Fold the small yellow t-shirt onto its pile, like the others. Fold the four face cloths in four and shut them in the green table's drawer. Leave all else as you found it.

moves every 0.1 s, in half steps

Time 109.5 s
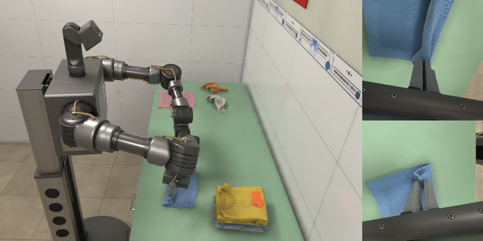C532 R497755498477597502403477507008e506656444 L501755549488599500401488507003e492658601

R529518498501500510500 L527518498501500506500
R531518498501498508500 L528518500
R529518498499498508500 L528518500501502504500
R527514498499500508500 L524514499501502504500
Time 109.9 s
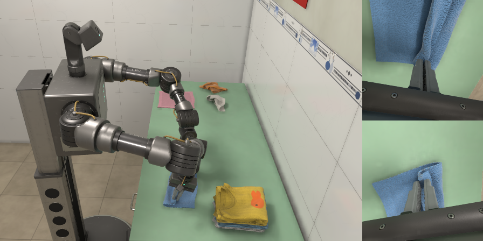C532 R502758498471596502405471506008e506658447 L506758549485599501401485507003e492660596

R525510497501500508500 L520510499501500506500
R523508497501500508500 L520508499
R523508497501500508500 L520508499501500504500
R522510499499500508500 L520510499501500506500
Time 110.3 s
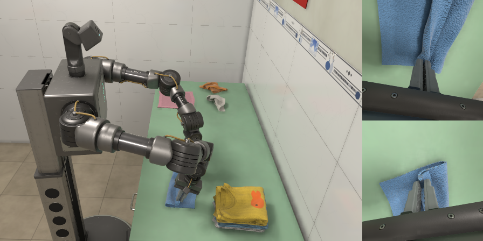C532 R507760497466594503406466507008e507660449 L510760548481598501402481507003e491662592

R522508499499500508500 L518510500
L512506500
R506500499500500502500 L506502501
R500500498
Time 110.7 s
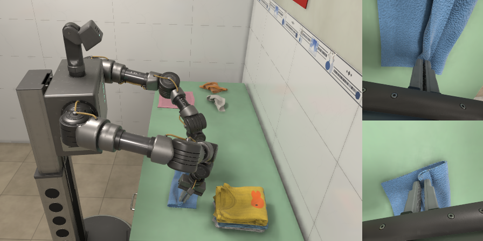C532 R509761497463593503407463507008e508661452 L512761548480598501402480507003e491663588

hold
R500500498500500500500
R504500499
R512500500
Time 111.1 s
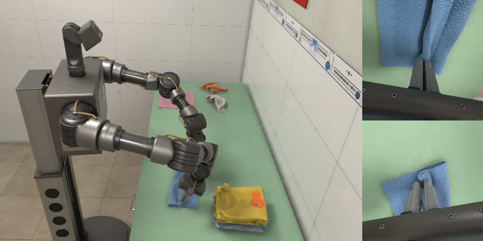C532 R509761497463593503407463506008e507661452 L512761548480598501402480507003e491663588

R512500500500500500504 L500500502500500502510
R504498501 L498498502
R494498499498500500516 L494498501502500500521
R490496501 L492496501
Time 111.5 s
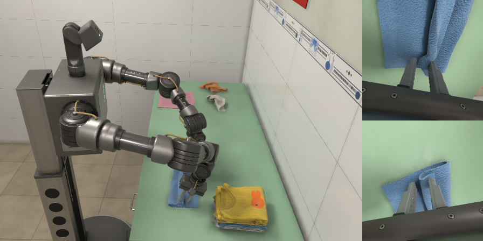C532 R510761497463593503408463507024e508661453 L512761548479598501402479506024e491663588

R488496502500500500511 L490496501500500500512
R488494502 L492496501
L494496501
L496498499
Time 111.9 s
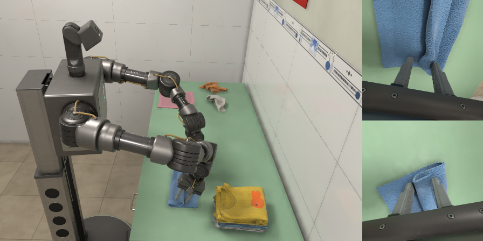C532 R508760497463593503408463507035e507661452 L510760548479598501402479506036e491662590

R506500499498500498500 L506498499500500498500
R520498499499500492500 L523500497501500494500
R533498498500500486500 L537498497499500490500
R541498498500500484500 L543498498499500490500
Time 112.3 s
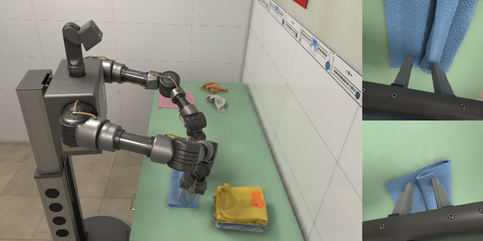C532 R512760497468595503405468507035e507660452 L515760548483599501402483506036e491662588

R539498497498500484500e503484505 L543498498499500490500
R539498497498500484500 L543498498499502490500
R538498499498500484500 L543498498500502488500
R539498497498500484500 L543496498500500488500
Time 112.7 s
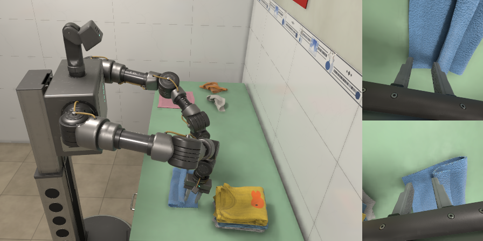C532 R520759497478598502403478507035e508657452 L523759547490599501401490507036e490662585

R527490496498500484503 L531488506499500490500
R507474491500500484500 L511474522499500492500
R489460488500500482500 L495462536499500492503
R479454489498500482500 L486456543499500492500
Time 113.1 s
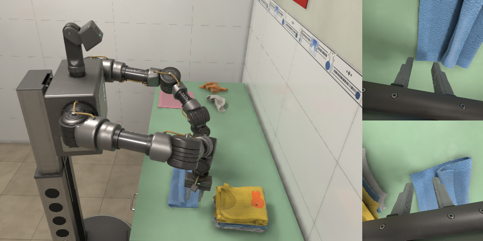C532 R521754495489599501401489507038e507654448 L525754552496600501400496507036e492658591

R477456489498500482500 L486454543499500492504
R481456489498500484500 L486454541499500494500
R485466490500500488500 L489464533499500496500
R491480495499500494500 L494480517
